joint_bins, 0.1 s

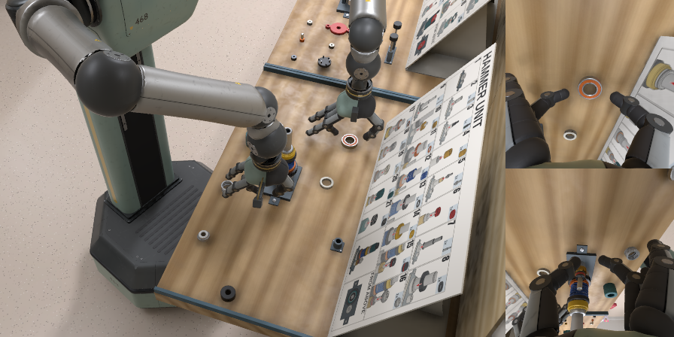R joints 108 18 -127 99 -49 21 -42, 497 -55 871, -13 16 -98, -83 -56 2, 26, tips 0 -23 145, 23 88 140, 0 21 146, -23 88 140. L joints 102 39 -125 102 -61 3 1, 520 239 831, 1 0 -100, 87 50 1, 60, tips 0 40 137, 23 -103 129, 0 -38 138, -23 -101 130. Torso joints 719. Camera 1014 -663 1945, -42 46 -78, 74 67 0

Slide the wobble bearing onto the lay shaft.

128 136 128 129 123 129 105 77 128 128 128 128 130 127 128 128 128 128 130 126 128 128 128 128 128 128 128 121 128 128 128 128 128 128 128 128 128 128 128 128 128
